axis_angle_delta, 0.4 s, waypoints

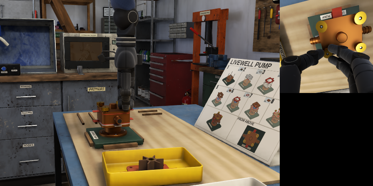R 589 -28 134, 0 0 -100, 44 90 0, 8, tips 0 -17 176, 15 13 177, -15 15 177. Base. Camera 152 -927 331, 47 87 -16, 88 -47 1

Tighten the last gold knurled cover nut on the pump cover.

position: -0.1 0.2 0.0; rotation: 0.00 -0.01 -1.00 39.6; gripper: 0.0; thumb: 0.0 0.7 -0.3; index: 0.0 0.0 0.0; middle: 0.0 -0.7 -0.2
base: 0.0 0.0 0.0
